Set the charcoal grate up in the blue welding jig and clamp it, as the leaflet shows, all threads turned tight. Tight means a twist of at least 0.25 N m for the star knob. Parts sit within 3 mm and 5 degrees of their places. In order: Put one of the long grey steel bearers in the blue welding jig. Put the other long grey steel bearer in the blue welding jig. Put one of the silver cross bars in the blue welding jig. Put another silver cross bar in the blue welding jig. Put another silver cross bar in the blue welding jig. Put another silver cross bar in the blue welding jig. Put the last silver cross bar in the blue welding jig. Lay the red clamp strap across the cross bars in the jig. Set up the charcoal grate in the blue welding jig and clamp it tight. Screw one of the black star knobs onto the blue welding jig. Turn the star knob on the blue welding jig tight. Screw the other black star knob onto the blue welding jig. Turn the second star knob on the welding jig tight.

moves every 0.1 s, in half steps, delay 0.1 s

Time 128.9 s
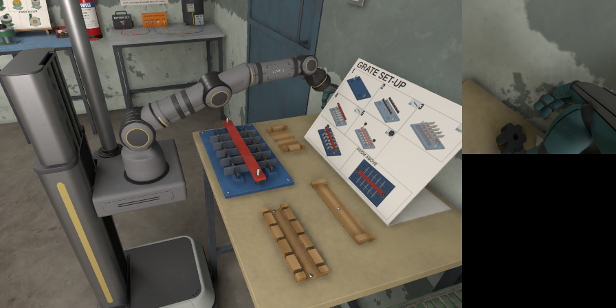C536 R600626494516599501598484509057t512505604i520575605m506574605e493593462

hold
hold
hold
R501514499
R501530499
R503540500
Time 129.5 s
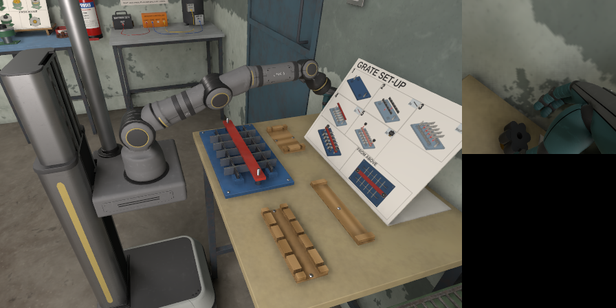C536 R600629494517599501598483509057t512505604i520575605m506574605e493594462

R501536499
R500524500
hold
hold
hold
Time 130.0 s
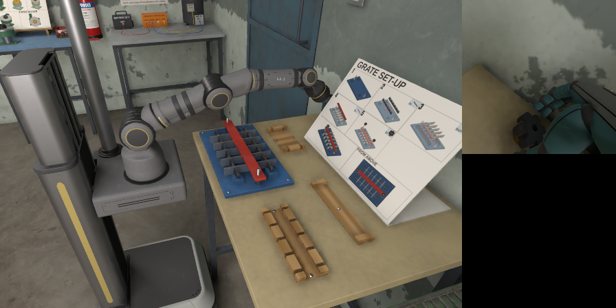C536 R600635495517599501598483509057t512505604i520575605m506574605e494594461

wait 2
Rt500506500i500495500m500495500
R501500499
Ri500495500m500495500
Rt500505500i500495500m500495500
R499500499t500504500i500495500m500495500
Rt500504500i500495500m500495500
